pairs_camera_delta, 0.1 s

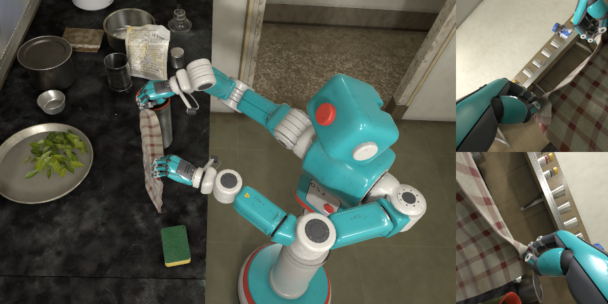R -202 -111 996, -56 47 69, -80 -6 -60, 0, tips 10 33 79, 13 41 83, 2 38 81, -8 34 80, -19 36 72. L -156 32 896, -84 9 53, 47 60 64, 0, tips 11 -31 80, 11 -37 82, 3 -36 82, -9 -32 80, -18 -34 72. Camera 1004, 7 -59 -80

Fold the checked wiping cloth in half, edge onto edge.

R: position x=+0 y=+0 z=+1 rotation rx=+0.0 ry=+0.0 rz=+0.0 thumb thumb_x=+3 thumb_y=+15 thumb_z=-9 index index_x=+0 index_y=-14 index_z=-6 middle middle_x=+1 middle_y=-4 middle_z=-2 ring ring_x=+0 ring_y=+0 ring_z=+0 little little_x=+0 little_y=+0 little_z=+0 | L: position x=+0 y=+0 z=+0 rotation rx=+0.4 ry=-0.5 rz=-0.1 thumb thumb_x=+2 thumb_y=-17 thumb_z=-10 index index_x=+2 index_y=+11 index_z=-5 middle middle_x=+0 middle_y=+4 middle_z=-2 little little_x=+0 little_y=+0 little_z=+0
